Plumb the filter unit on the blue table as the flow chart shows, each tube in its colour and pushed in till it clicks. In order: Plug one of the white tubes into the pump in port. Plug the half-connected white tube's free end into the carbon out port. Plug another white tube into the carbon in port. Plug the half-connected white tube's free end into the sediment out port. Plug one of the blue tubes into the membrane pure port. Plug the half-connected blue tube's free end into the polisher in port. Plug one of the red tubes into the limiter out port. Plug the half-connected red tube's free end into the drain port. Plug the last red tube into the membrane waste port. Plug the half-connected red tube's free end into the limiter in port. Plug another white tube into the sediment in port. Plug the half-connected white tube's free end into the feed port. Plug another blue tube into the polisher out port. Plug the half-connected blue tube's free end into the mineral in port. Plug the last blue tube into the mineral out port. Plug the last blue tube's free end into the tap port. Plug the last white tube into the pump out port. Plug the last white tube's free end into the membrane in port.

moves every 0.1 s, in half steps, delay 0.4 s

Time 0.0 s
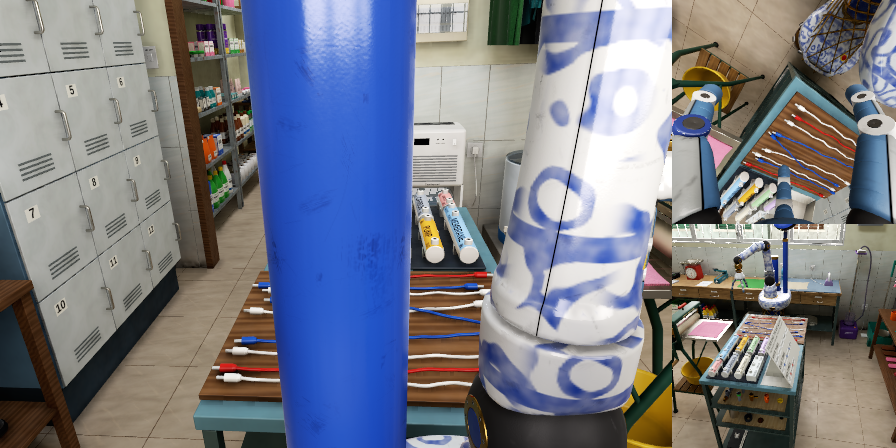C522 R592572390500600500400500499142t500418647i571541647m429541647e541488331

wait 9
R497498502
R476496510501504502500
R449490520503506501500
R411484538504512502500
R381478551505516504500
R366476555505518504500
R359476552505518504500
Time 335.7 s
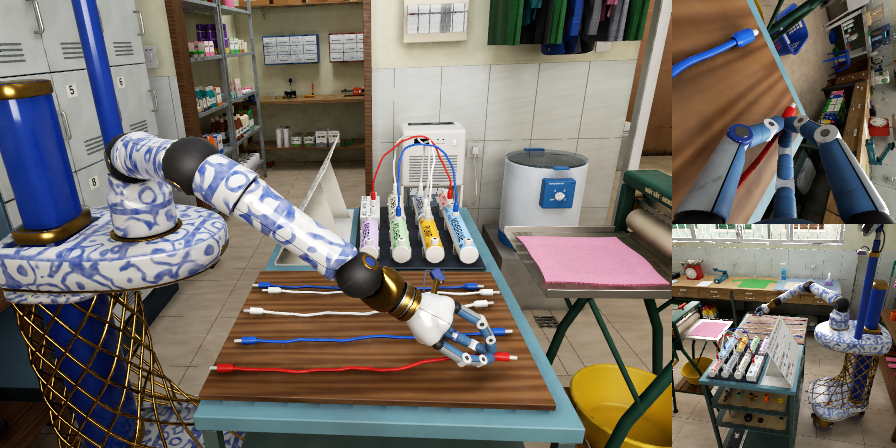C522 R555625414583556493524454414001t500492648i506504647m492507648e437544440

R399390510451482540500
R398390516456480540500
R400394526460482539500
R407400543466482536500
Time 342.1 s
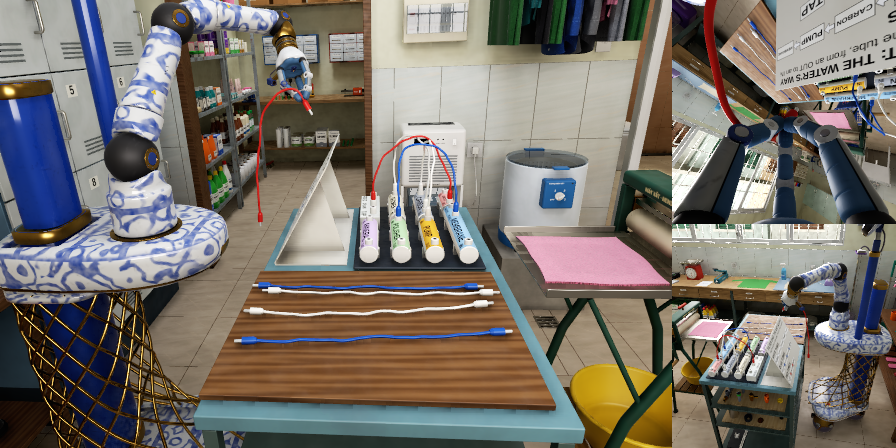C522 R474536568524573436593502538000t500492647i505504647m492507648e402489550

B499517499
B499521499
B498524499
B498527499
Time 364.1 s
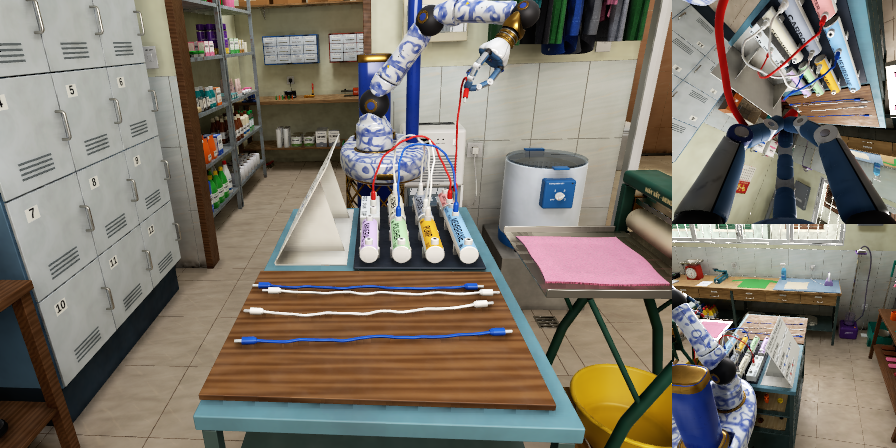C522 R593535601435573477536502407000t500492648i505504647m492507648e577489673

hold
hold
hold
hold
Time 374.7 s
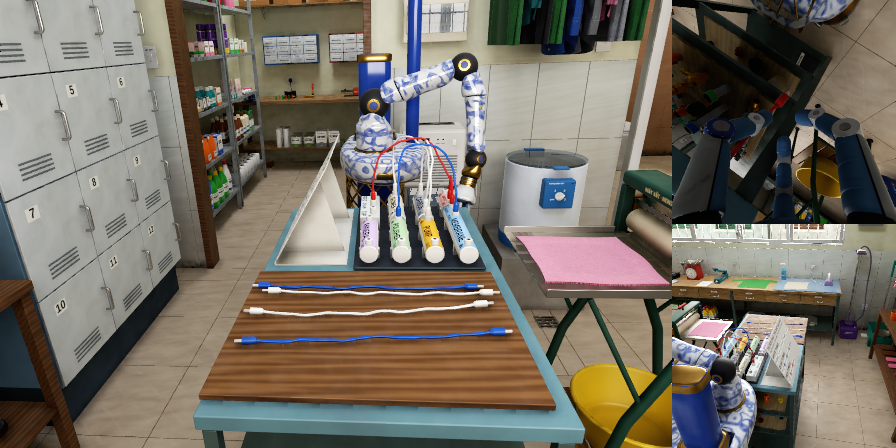C522 R597663641466589470594529481031t500477647i521512646m480512646e610529680

R489524490m503497500
R492514491502500499500t500504500i496498500m503497500
Rt500504500i496498500m502497500
Rt500504501i496498500m502497501
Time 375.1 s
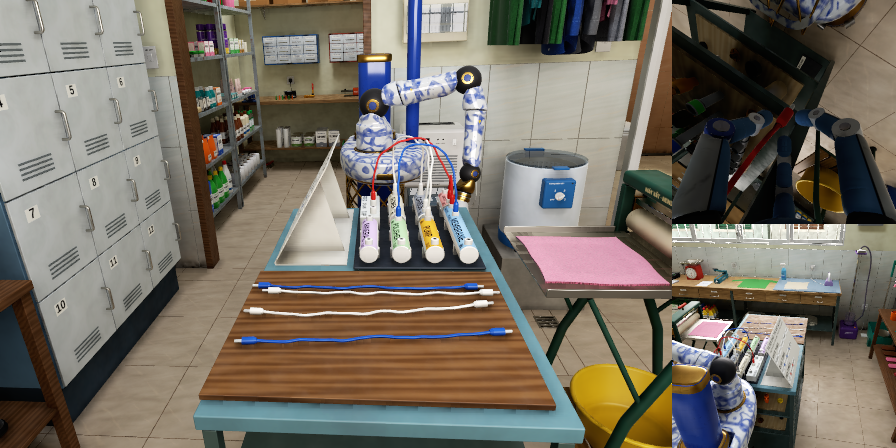C522 R592674637466590472594530482029t500477647i520511646m482512646e612539675

Rt500504500i496498500m502497501
Rt500499500i496497500m497499501
Ri498499500
R500498500t500510496i491495495m510492494
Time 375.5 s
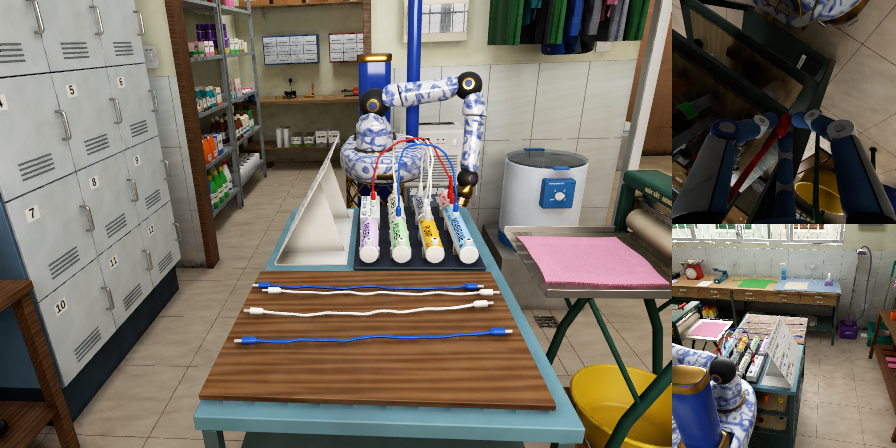C522 R591678636467590471594529483017t500483646i516509647m489509646e613543676

R499484503t500520490i481489487m520486486
R500466507t500526485i474485479m528482478
R501438513t500519489i481488486m521485484
R501412518502500499500t500517491i483490489m518486487
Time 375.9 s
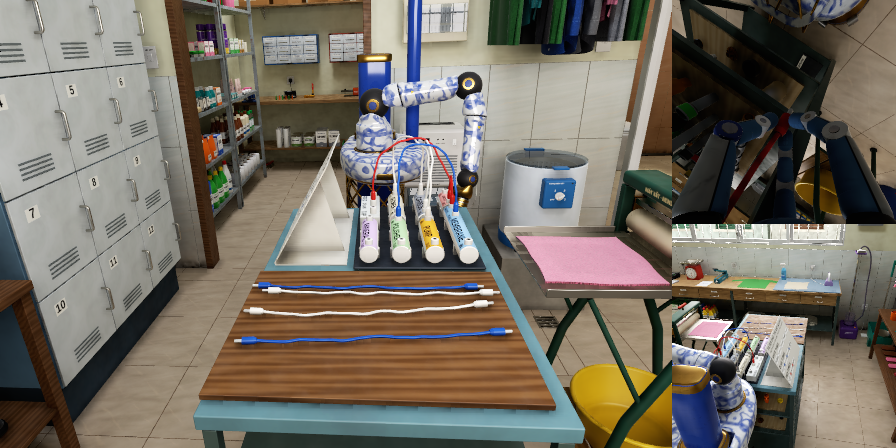C522 R590678635467590472594529482014t500483647i513507647m489508647e613543675

R498390513504498495500t500518491i482489488m519484486
R494376506508496493500t500520489i479488485m521483483
R491366501508494493500t500522487i477486483m524481480
R490364499508494493500t500523486i476485482m525481479
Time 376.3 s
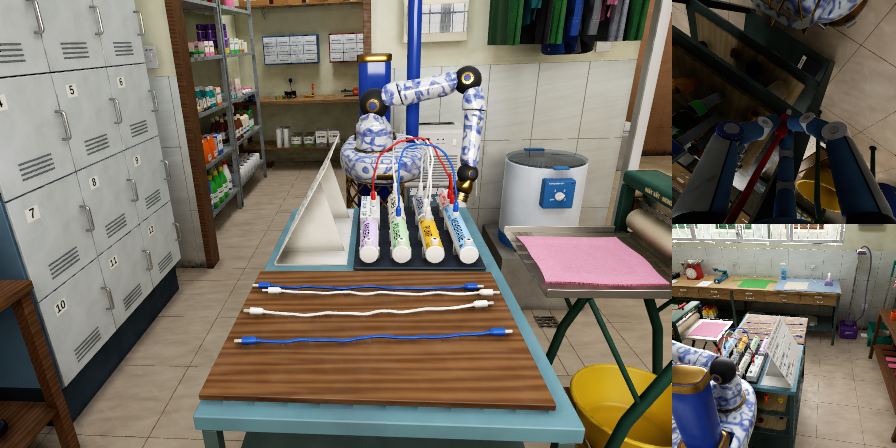C522 R590671637467590472594529482009t500487646i511506645m492508646e611536676

R490360499509494492500
R489360497509494492500
R489364493509494492500
R489364490507492492500
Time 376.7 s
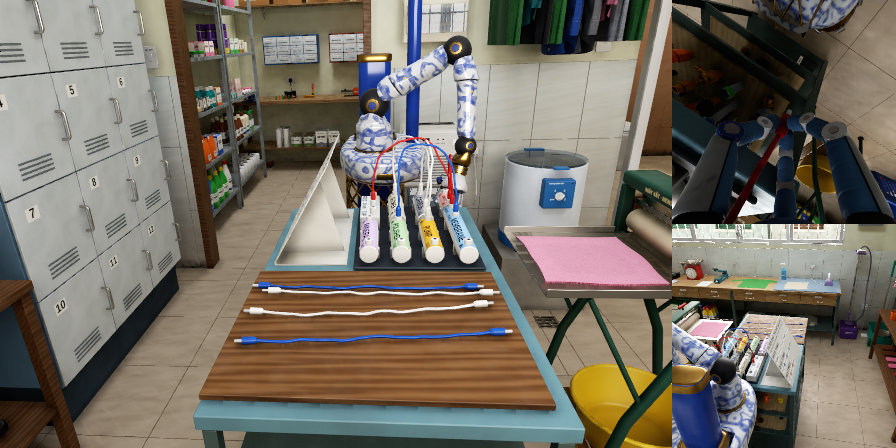C522 R590647639472593475596525486009t500486646i510506645m492508646e599510675

R487368473503488494500i476486482m524480479
R483378455498486497500
R486426425490484499500
R494482406484484500500
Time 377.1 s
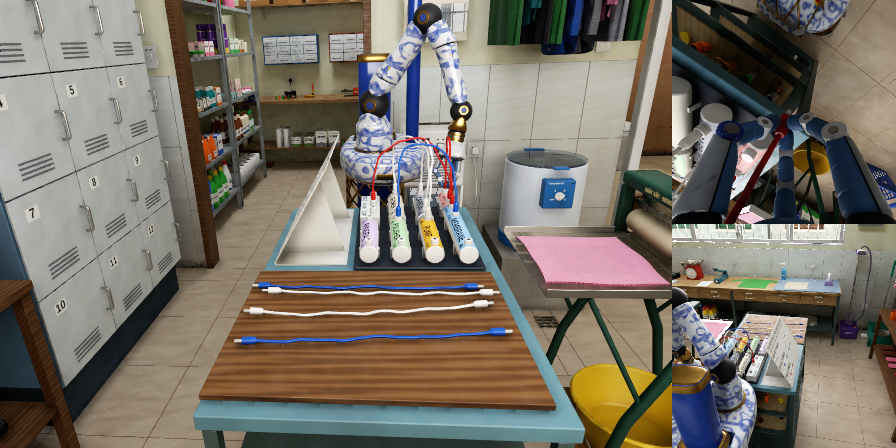C522 R588618639480596479598519493009t500487646i510506645m492508646e571485674

R499532419485488502500
R503560450489494502500e563526465
R504558479494498501500e558524476
R503542494m523479479
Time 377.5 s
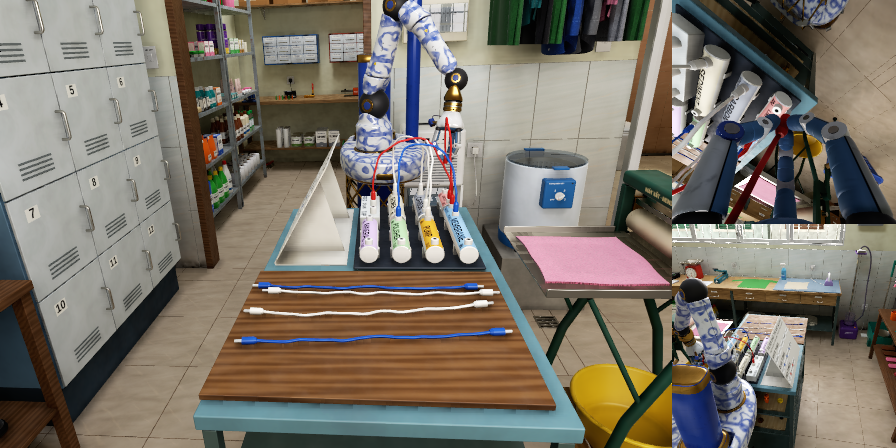C522 R585595630487596476599514502009t500486646i510506645m492508646e550476679

R499522498
Rt500518490i482489488m518482485
Rt500517491i484490489m516483486
Ri484490490
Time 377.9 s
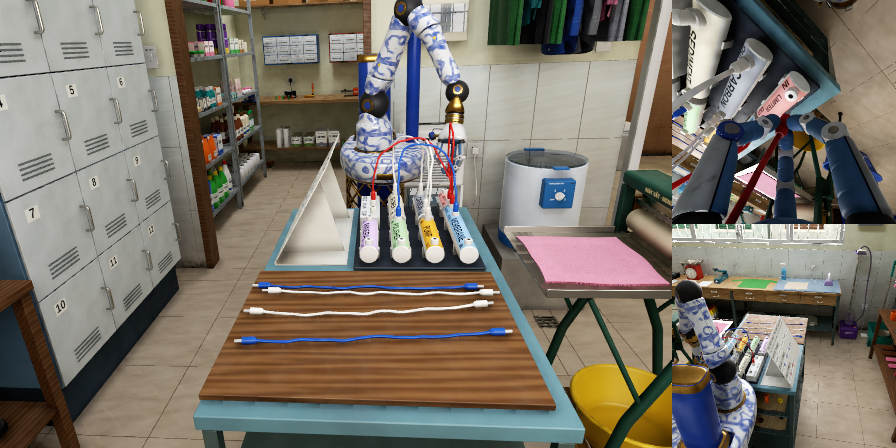C522 R586604618487594469599516507009t500486646i510506645m492508646e560480673

R498500501
R491506508
R483512515499500498500
R486512508
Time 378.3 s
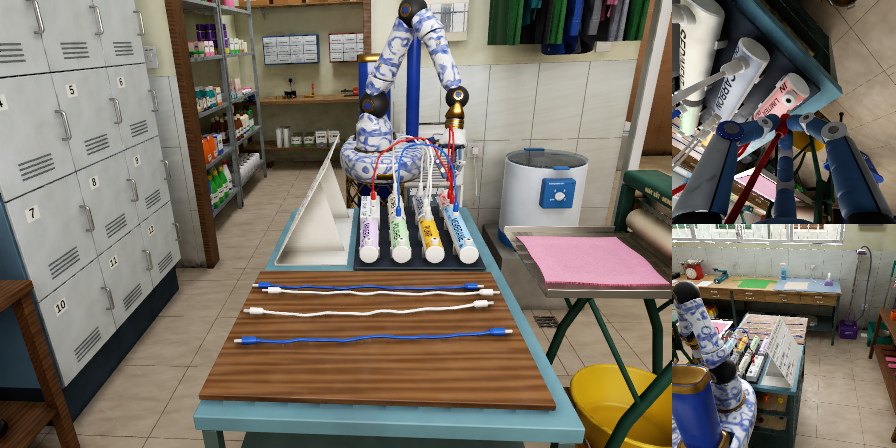C522 R586607617487594468599516507009t500486646i510506645m491508646e562482672

R496510500
R500510493m516482486
R502510492
R501510495
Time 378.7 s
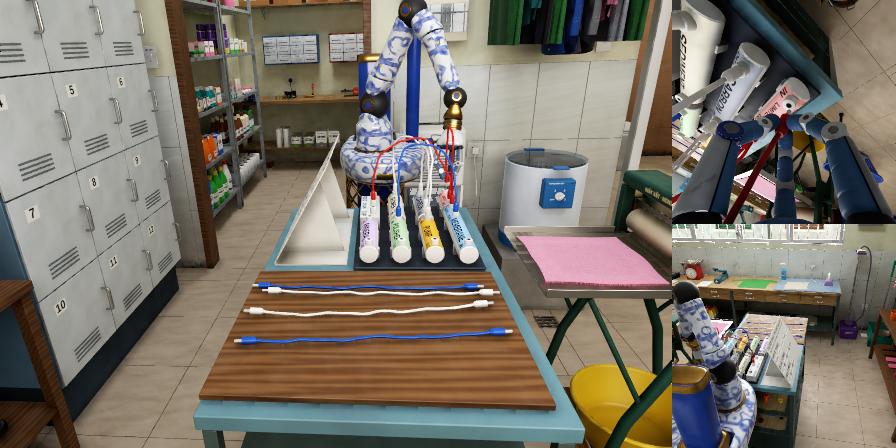C522 R584608619488594468599515506009t500486646i511506645m491507646e562481672

R500510500
hold
Rt499520489i482489488m518481484
R500502500t499523486i480487485m521480481
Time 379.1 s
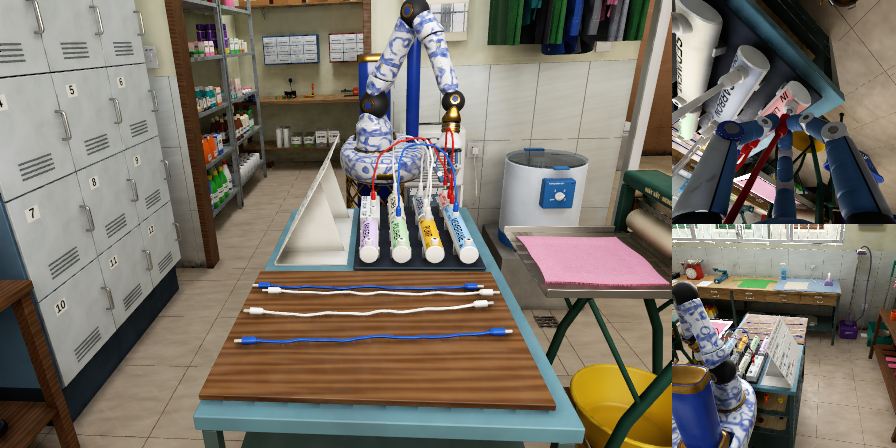C522 R583611618488594468599515506009t500486647i510506645m491507646e564483671

Rt499525485i478486483m524479479
Rt499525485
R500506500t499524485
R500512500t499524485
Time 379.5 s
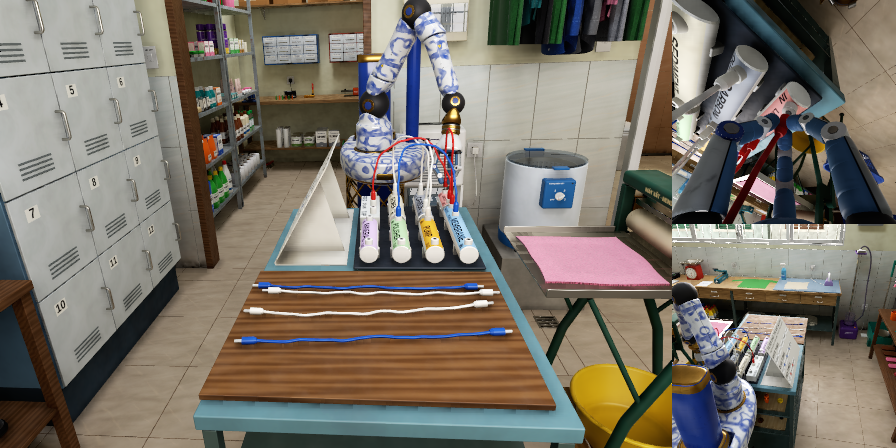C522 R584612618488594468599515506009t500486647i510506645m491507646e565483671

R500514500
R499514498
R499516498
R499518498
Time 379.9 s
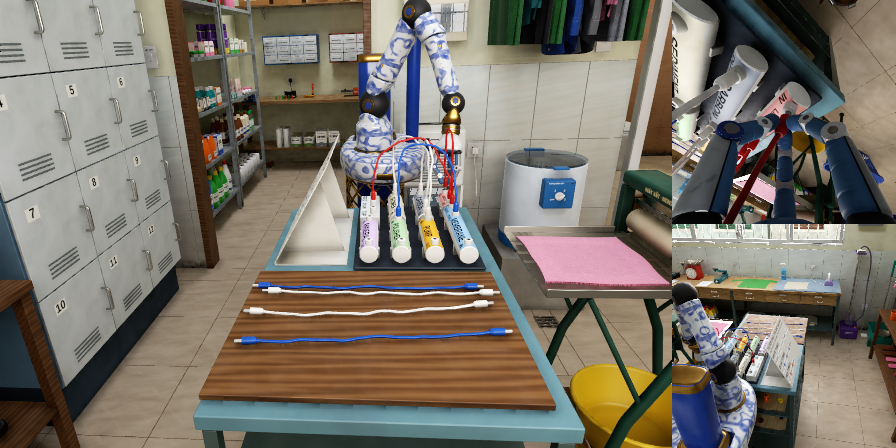C522 R584612618488594468599515506008t500486646i510506645m491507646e565483671

R499520498t499524486i480486485
R499518498
R497518499i476486481m526484479
R499500498
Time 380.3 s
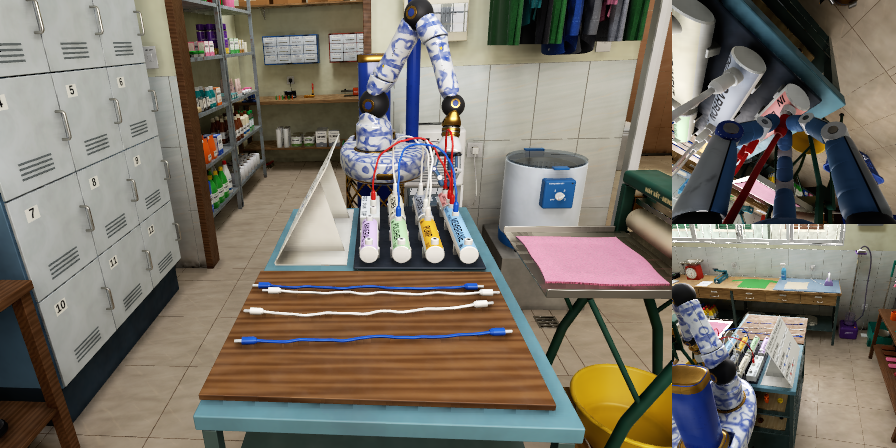C522 R584614618488594467599515506008t500486646i510506645m491507646e567484670

hold
hold
hold
hold
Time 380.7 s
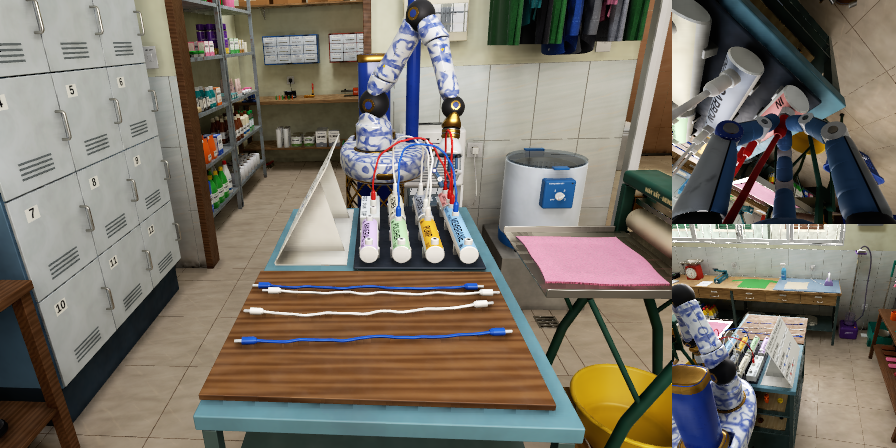C522 R584615618488594467599515506008t500486646i509505644m491506646e568485670

hold
R499502498498500501500t500519490i480488486m521485485
R499504498t500508496i492495495m509494495
Rt500499500i501500500m499500500
Rt500499500i501501500m499501500
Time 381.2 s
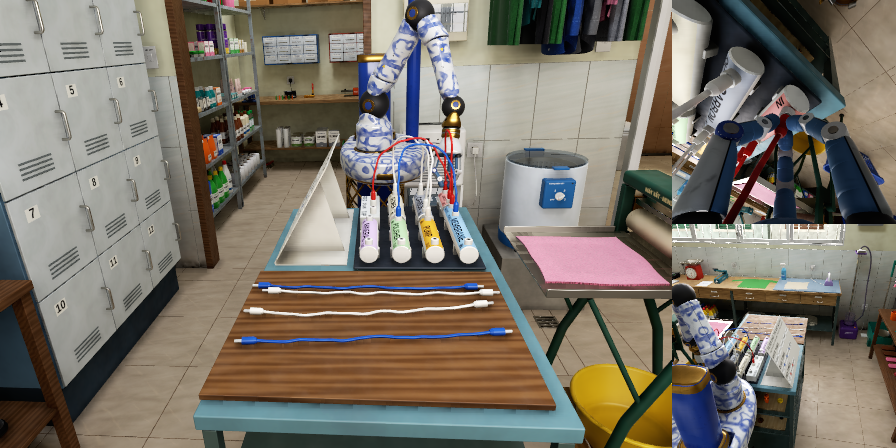C522 R584615618488594468599515506008t500486646i510506645m491507646e567485670

Rt500499500i501501500m499501500
Rt500498500i502501500m498501500
Rt500495499i504502500m495502499
Rt500495500i506503501m493502500
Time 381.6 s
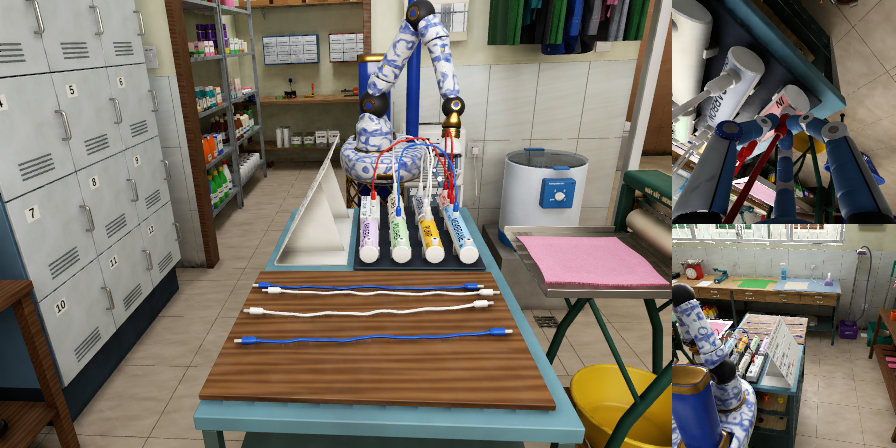C522 R584615618488594467599515506010t500485647i511506645m491508646e568485670

Rt500497500i506503501
Ri503502501
R499496503m498500501
R500490504
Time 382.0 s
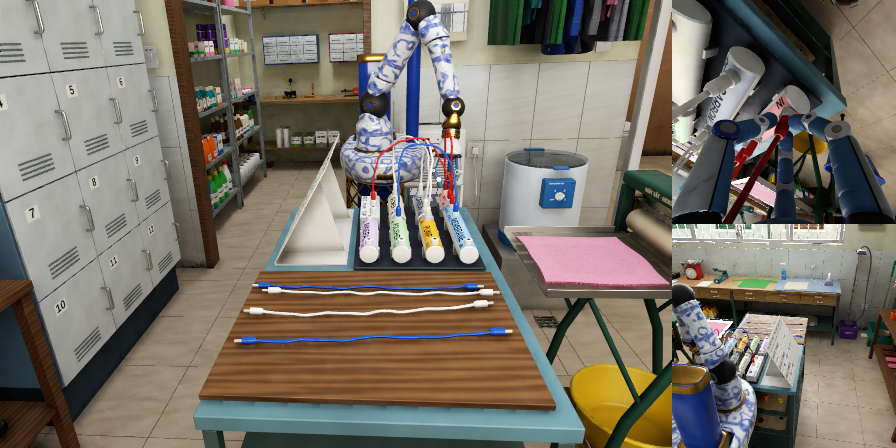C522 R584615618488594467599515506016t500482646i513508645m488509646e568485670

R504472511
R508450521
R517426541
R527412563
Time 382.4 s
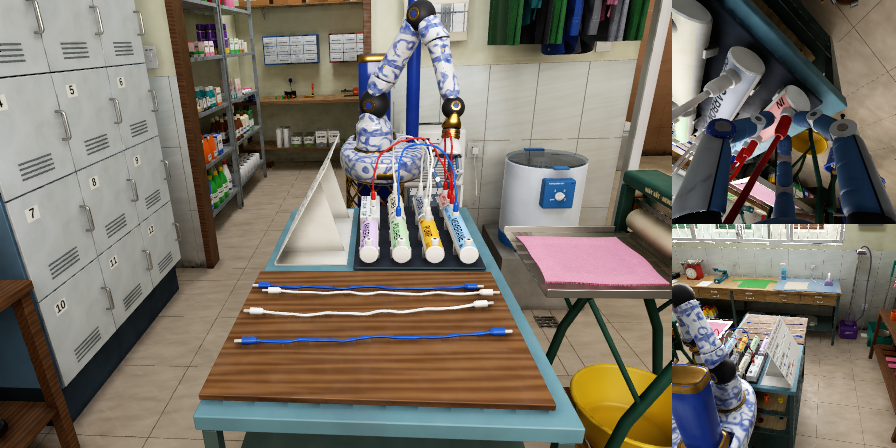C522 R584615618488594467599515506026t500479646i518511646m483511646e568485670

R537398571501502497500
R545390564500506493500
R549394516501518478500
R550400459501530462500t500501500m502499500
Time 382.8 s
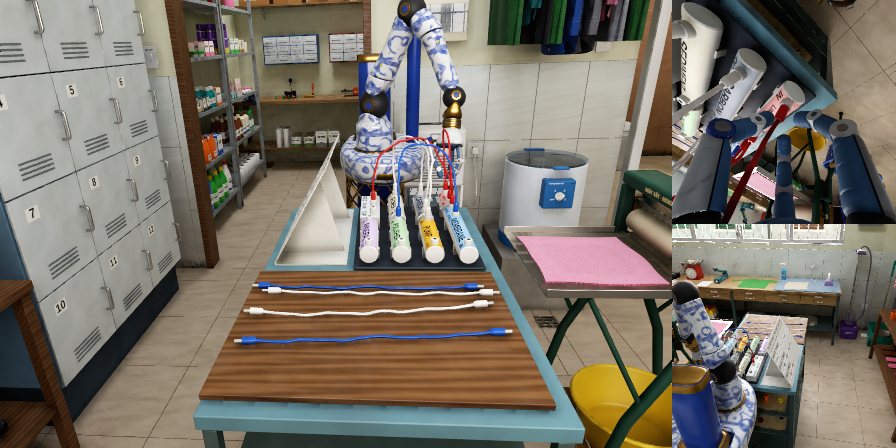C522 R585605623488594467599515506026t500479646i518511646m482511647e560480676

R522408415500542461500t500502499i498499499m503498498
R483418396498548469500t500508497i491494496m511493495
R445432398498550480500t500502500i498499500m501499500
R422442402498550489500t500505498i494496497m506496497
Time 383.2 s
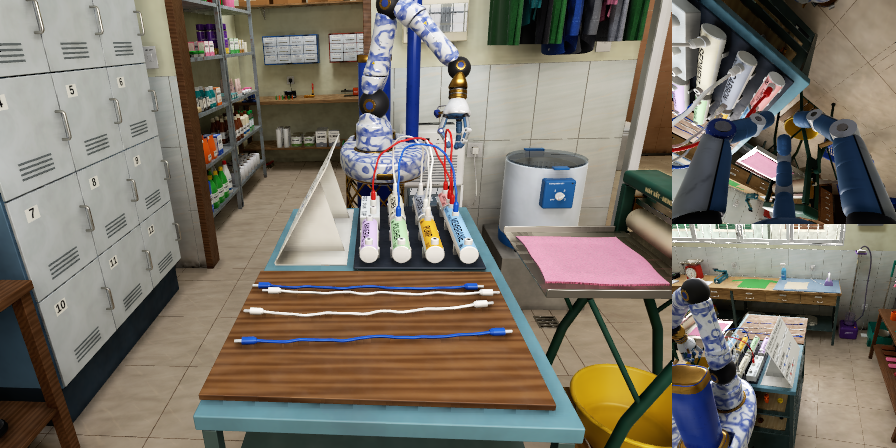C522 R595583634493594467600507501026t500479646i518511646m482511647e543474686

R405452405499552494500t500497502i504502503m496503503
R397462407500552496500i503502502
R392470410499554491500t500497502
R389478412499554487500i501501501
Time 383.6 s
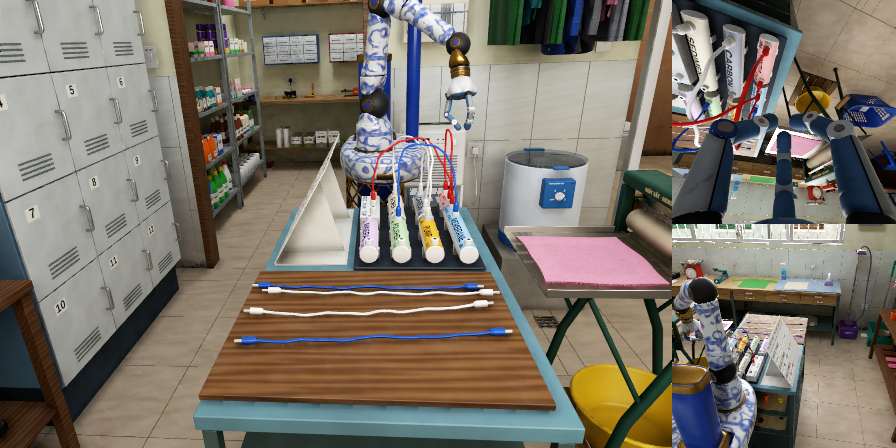C522 R593566614504594466594485469013t500484645i513508644m488507644e537473687

R385486414497556483500m499500500
R385490414496558481500
R382494416496560477500
R381498419495558475500
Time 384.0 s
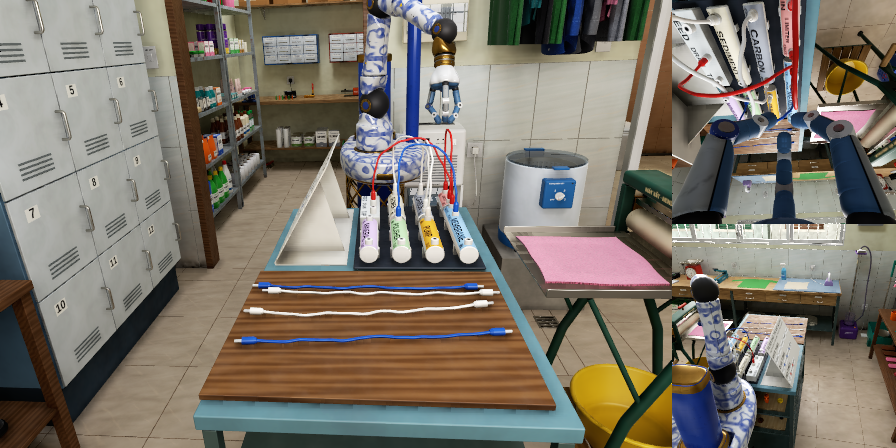C522 R572558595497594467575480437020t500482647i516509646m485509647e536474684

R377500424494558474500e511514443
R377498428491556473500
R375496436487556470500
R367494443486556469500
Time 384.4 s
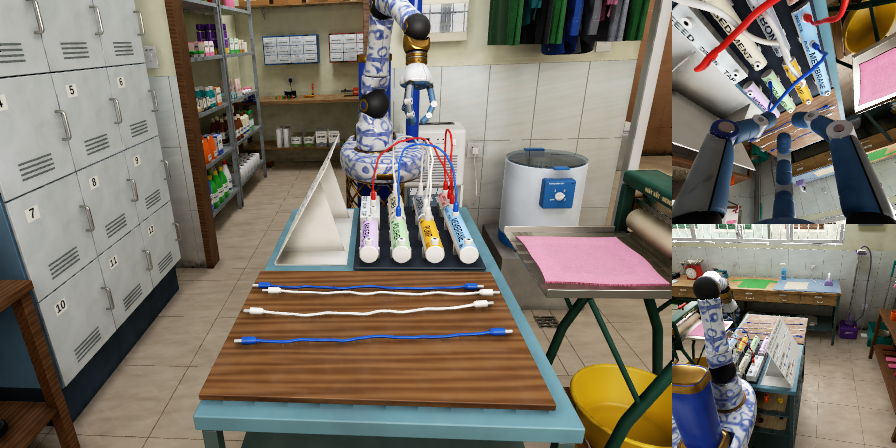C522 R548555578497594467539471413021t500481647i516510647m484509647e538475676

R365492451483554466500
R365490459478554466500
R361486472475552466500
R359484480473550465500
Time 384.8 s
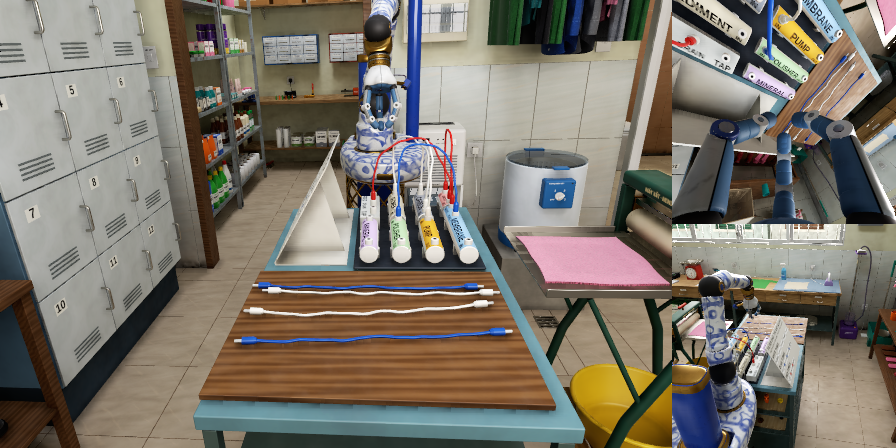C522 R523555562502593463494463407021t500481647i516510647m484509647e538478663

R362482486471550466500
R365482486471550466500e451516480
R390486490475540473500
R422490493482528481500
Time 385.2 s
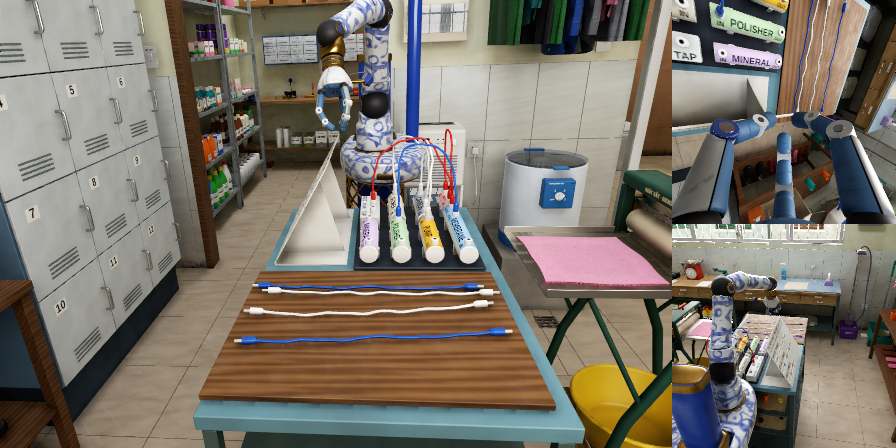C522 R494552554507586449450459424021t500481647i516509647m484509647e530482654

R459494496489516490500
hold
R500500500
hold
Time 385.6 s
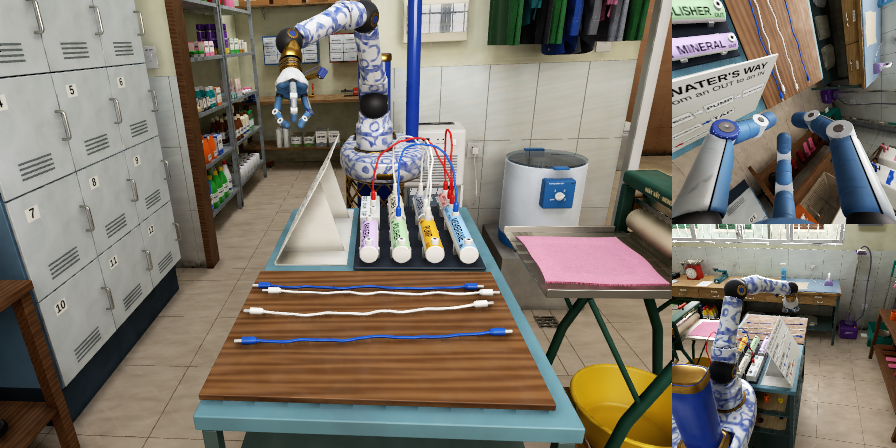C522 R467548550505573432420463454021t500481647i516509647m484509647e519485650

hold
B499497500
B498491500
B497483500
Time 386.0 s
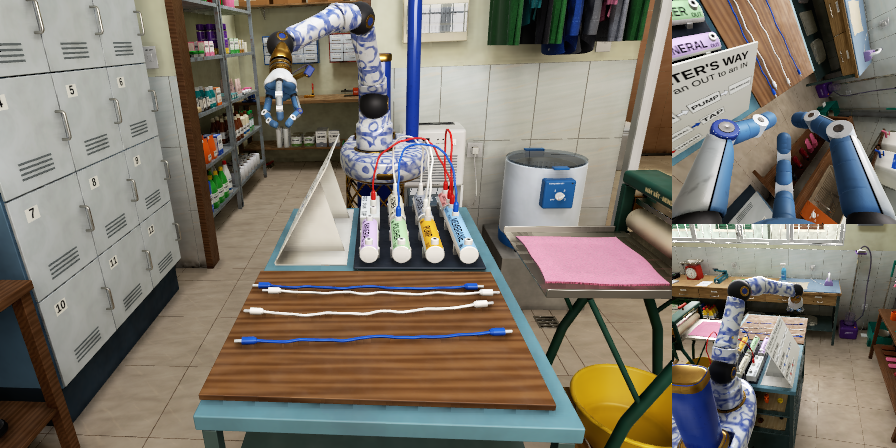C522 R461548550503570429415464461021t500481647i516509647m484509647e517486649

B495476500
B494470500
B493464500
B492457500
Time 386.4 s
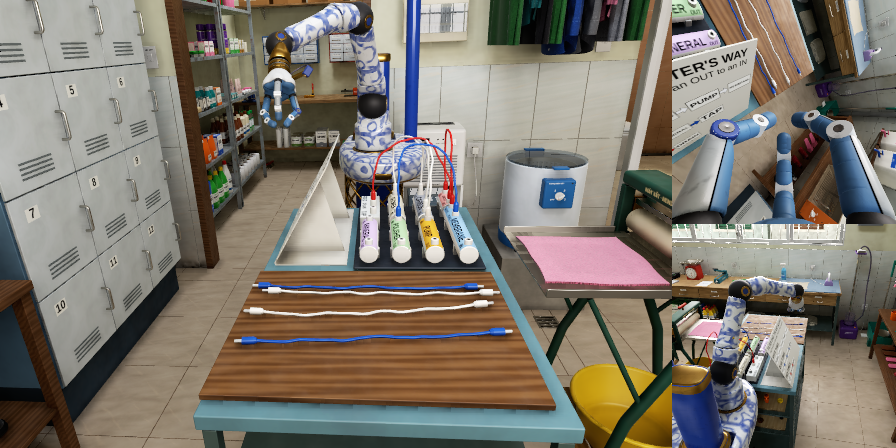C522 R460548550503570429415464461021t500481647i516509647m484509647e515486650

B490454500
B490451500
B489449500
B490448500
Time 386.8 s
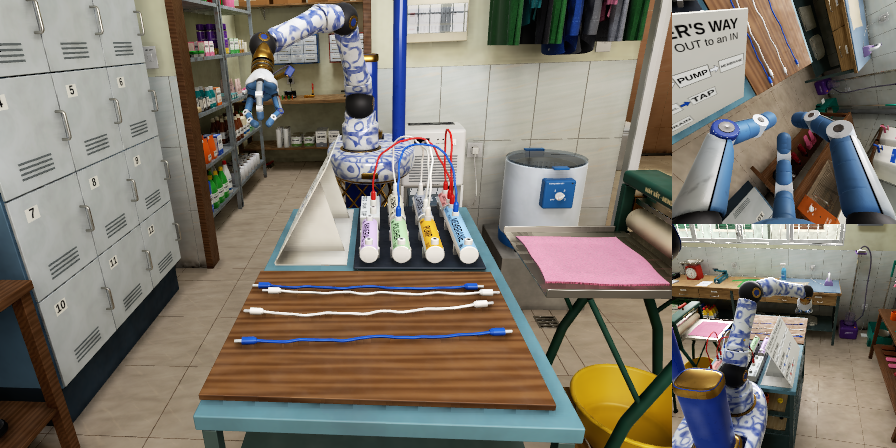C522 R446548554503570429415464461021t500481647i516509647m484509647e503486653

B490450499
B490452499
B490455500
B492459500
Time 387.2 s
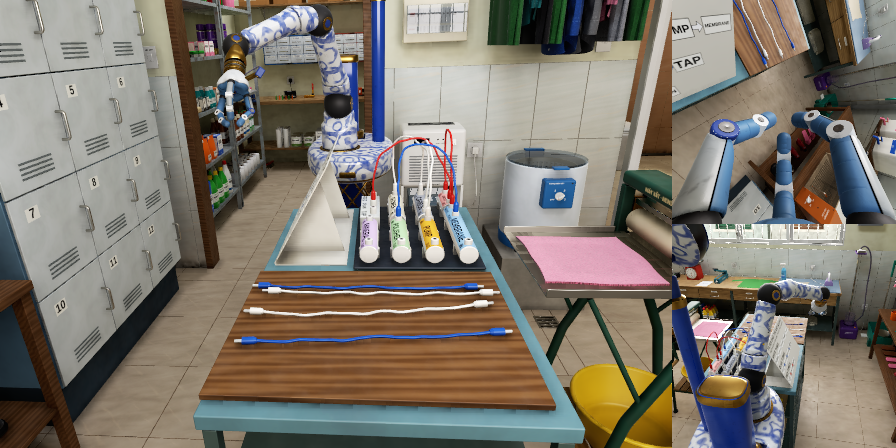C522 R425548560503570429415464461021t500481647i516509647m484509647e484486659

B493465500
B494471500
B495478500
B497485500
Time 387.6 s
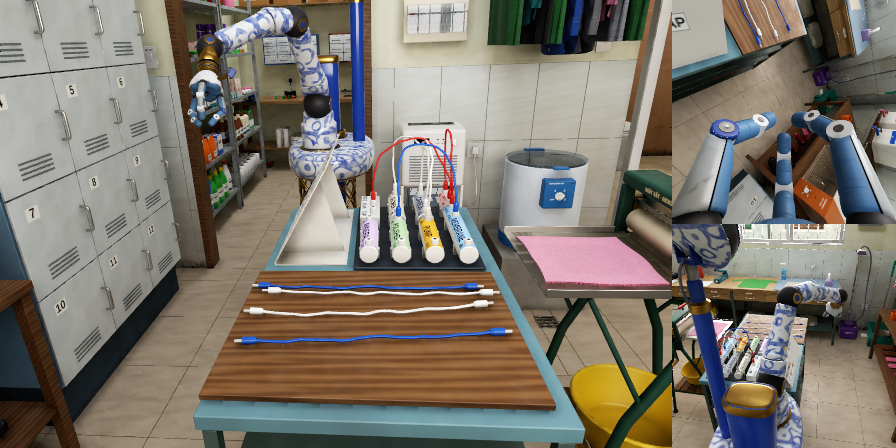C522 R406548566503570428415464461021t500481647i516509647m484509647e464486665

hold
B500497503
B500495509
B500490516
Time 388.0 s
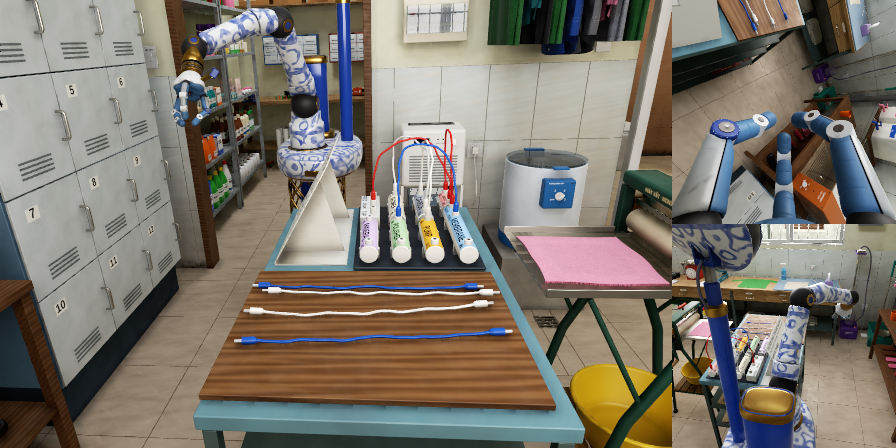C522 R395548570503570428415464461021t500481647i516510647m484509647e452486669

B500486523
B501482529
B501477537
B501473543
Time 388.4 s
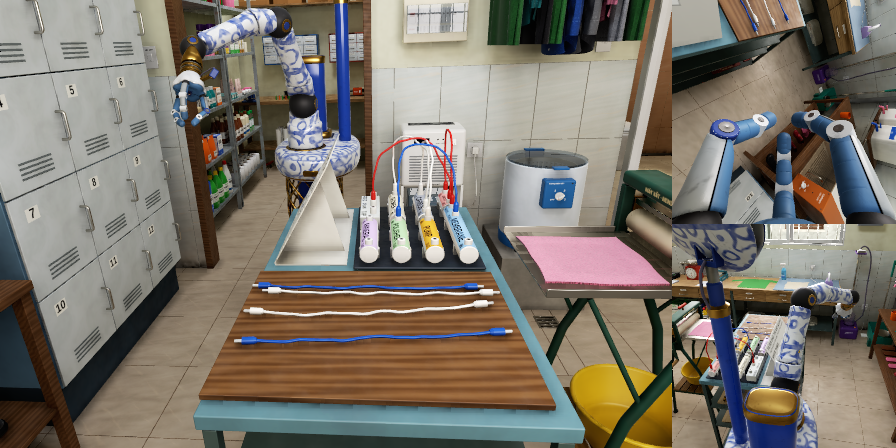C522 R396548568504570429416464460021t500481647i516509647m484509647e450486669

B501469550
B502466556
B502463561
B503459567
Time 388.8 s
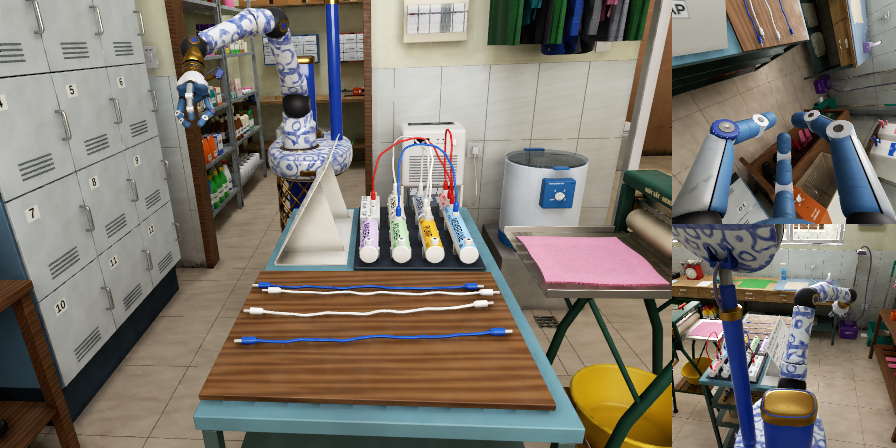C522 R402548563511570429420464452021t500481647i516509647m484509647e447486668

B503456571
B503454574
B503452577
B504449582
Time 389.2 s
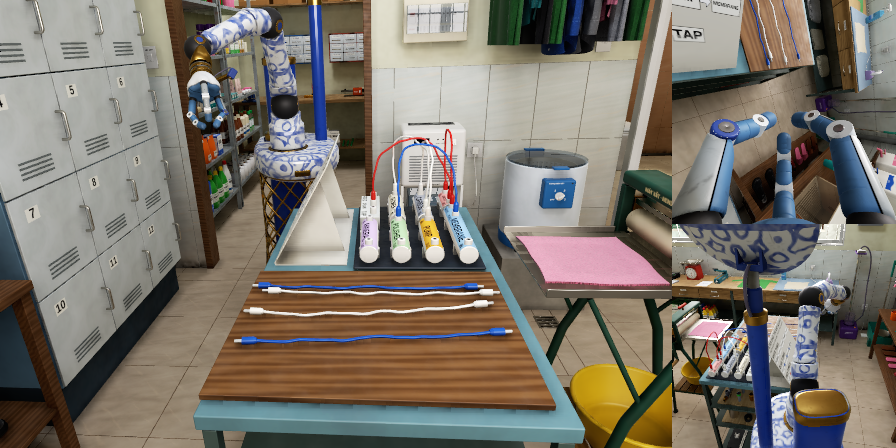C522 R416548555522570432429464440021t500481647i516510647m484509647e443486666

B504447585
B504446587
B504447587
B505445589
